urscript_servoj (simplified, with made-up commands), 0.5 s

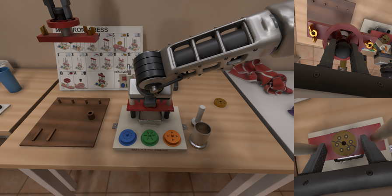R joints 111 13 -113 106 -111 71 100, 485 -10 899, 57 -2 -82, -2 -100 1, 67. L joints 124 18 -108 37 115 -112 17, 548 228 1141, 0 0 -100, -2 -100 0, 28. Torso joints 322. Base. Head 0 40. Camera 126 0 1204, 76 0 -64, 0 -100 0
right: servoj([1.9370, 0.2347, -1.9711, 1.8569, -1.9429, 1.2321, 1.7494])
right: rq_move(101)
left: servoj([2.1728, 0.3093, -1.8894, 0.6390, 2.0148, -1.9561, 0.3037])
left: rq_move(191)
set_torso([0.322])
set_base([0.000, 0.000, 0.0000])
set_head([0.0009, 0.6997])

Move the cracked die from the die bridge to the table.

right: servoj([1.9279, 0.2288, -2.0010, 1.8327, -1.9592, 1.1985, 1.7488])
right: rq_move(194)
left: servoj([2.1760, 0.3065, -1.8888, 0.6339, 2.0151, -1.9608, 0.3022])
left: rq_move(213)
set_base([0.000, 0.000, 0.0001])
set_head([0.0028, 0.6988])
